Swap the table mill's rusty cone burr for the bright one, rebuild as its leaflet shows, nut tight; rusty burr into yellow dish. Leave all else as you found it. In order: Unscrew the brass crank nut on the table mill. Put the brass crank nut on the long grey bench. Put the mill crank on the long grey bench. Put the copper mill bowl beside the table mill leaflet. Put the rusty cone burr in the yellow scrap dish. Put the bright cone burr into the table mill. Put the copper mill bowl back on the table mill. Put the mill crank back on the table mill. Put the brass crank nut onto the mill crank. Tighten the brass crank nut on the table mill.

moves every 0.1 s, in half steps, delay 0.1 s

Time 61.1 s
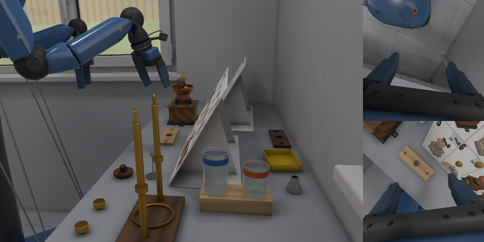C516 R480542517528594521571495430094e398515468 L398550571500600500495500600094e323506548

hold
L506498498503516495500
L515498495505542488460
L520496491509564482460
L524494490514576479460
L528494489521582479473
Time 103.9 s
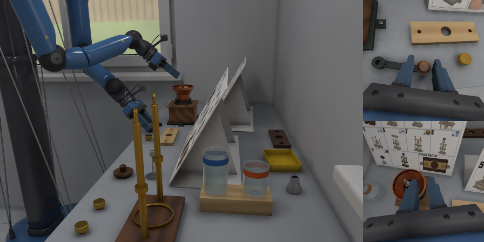C516 R497543576575566510514499401022e389516524 L469592551566571475464500407038e384519623

R535550506 L487476506
R540558506 L483470507
R535550506500500500478 L482470510500498500500
R520530502 L474476525501492504500
L467480542500486506503
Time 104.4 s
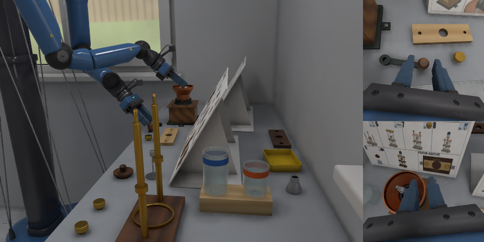C516 R506555578574566512515500401022e395514527 L465585554566571476466500406038e380518629

R497500499 L462484565501480508500
L462486584502476512500
L467486594502476512500
L477488598502474512500
L487488599502474512500
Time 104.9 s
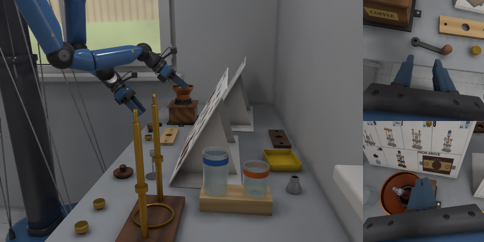C516 R506556577574566512515500401002e395514527 L455581575562578489485498401041e368514641

L498486599502474512500
L506484599502474512500
L511484595502474512500
L508486584504478511500
L504488566502484508500
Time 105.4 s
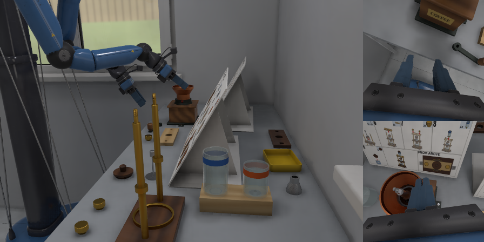C516 R506556577574566512515500401002e395514527 L456577601553585504510499400041e354511633

L503494537501490504500
L502498512
hold
hold
R500470500
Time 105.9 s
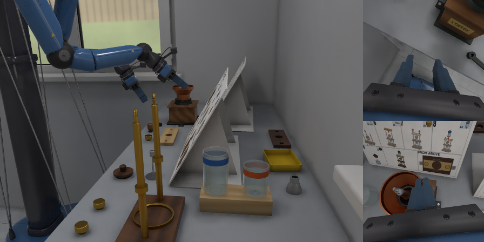C516 R506556577574566512515500401002e395514527 L456575608550586508516500401041e353511631

R500440500
R500422500
R500420500
R500422500
R499432498
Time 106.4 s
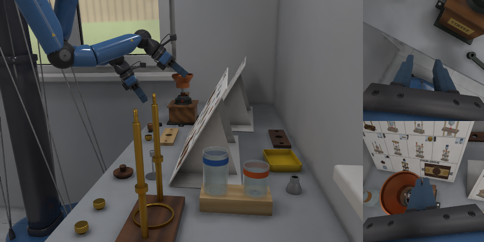C516 R506538577574566512515500401002e396514528 L456575608550586508516500401041e353511631

R496452482502502499500
R490474461500506500500
R483494432500512500500
R476506411500516500500
R472520400500518500500
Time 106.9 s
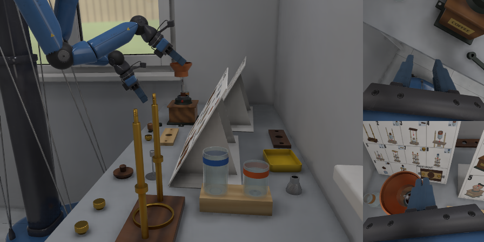C516 R503530566574566507509501400002e391516523 L456576608550586508516500401041e353511631

R472528398499518498500
R472534400499516498500
R472538404500516500500
R472542406500518500500
R474544405500518500500
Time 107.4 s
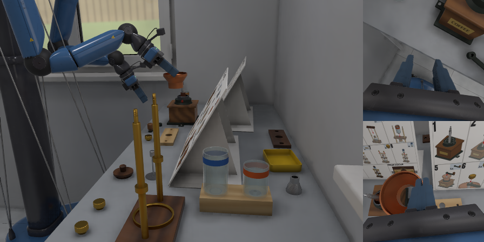C516 R495539539575566495493501400002e376519513 L456575608550586508516500401041e353511631

R475548407500518500500
R473550410500518500500
R473554410500518500500
R474558412500518500500
R475560414500518500500
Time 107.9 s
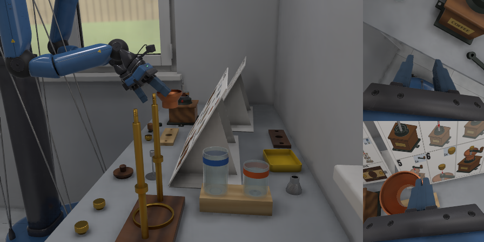C516 R487553513573566483476501403002e365519510 L456575608550586508516500401041e353511631

R474562418500516500500
R474566420498516501500
R476568424498518501500
R481568435499516498500
R485564448499514498500
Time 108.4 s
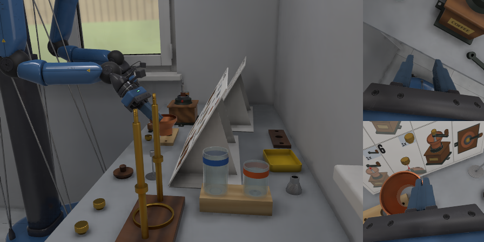C516 R481572491569566471461501408002e362518512 L456575608550586508516500401041e353511631

R491550471500508500500
R498532492500502500520
R500516500
hold
hold
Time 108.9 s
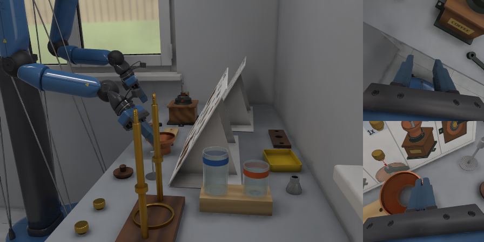C516 R479582485568566468457501410002e363519512 L456575608550586508516500401041e353511631

hold
hold
hold
hold
R493486504
R485472507
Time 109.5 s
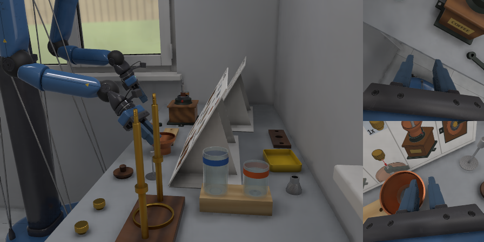C516 R479582485568566468457501410022e362519512 L456575608550586508516500401041e353511631

R482470508
R485470511
R491472532500496500500
R503472556500490500540
R511472580500484500540
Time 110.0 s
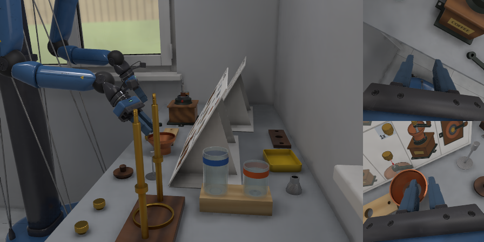C516 R475573492569566469459501409022e357518511 L456575608550586508516500401041e353511631

R516472598500480500540
R519472607500478500540
R520472609500478500540
R520474609501478502533
R523474610501478502500
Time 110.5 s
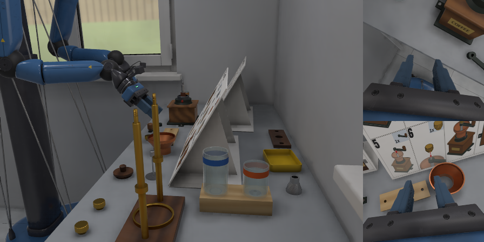C516 R480566519573566482476500403056e361518508 L456575608550586508516500401041e353511631

R523474610502478499500
R522476608502478499500
R522476608500476500500
R521474611501476502500
R520474609501478502500
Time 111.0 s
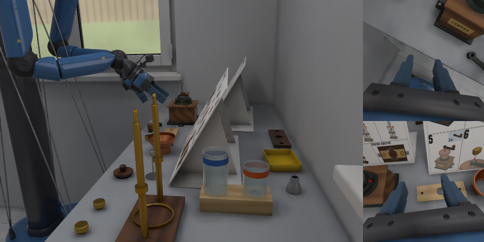C516 R486559549575566498497500400068e373519513 L456575608550586508516500401041e353511631

R520474609500478500500
R520474609502478499500
R519474605502478499500
R515476594500482500500
R512480576501484502500
